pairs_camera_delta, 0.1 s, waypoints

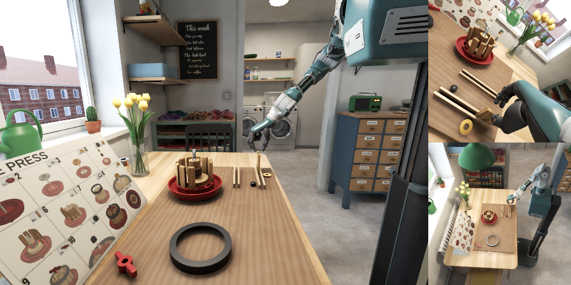R 202 26 923, 1 97 23, -99 -2 10, 20, tips 15 29 124, 24 65 126, 6 64 125, -10 41 66, -21 39 59. Base. Camera 1136, -1 -97 -24

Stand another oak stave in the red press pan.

position x=+0 y=+23 z=-1 grip=-1 thumb thumb_x=+0 thumb_y=+0 thumb_z=+0 index index_x=+0 index_y=+0 index_z=+0 middle middle_x=+0 middle_y=-1 middle_z=+0 ring ring_x=+0 ring_y=+0 ring_z=+0 little little_x=+0 little_y=+0 little_z=+0 | base forward=+0 left=+0 turn_left=+0.0
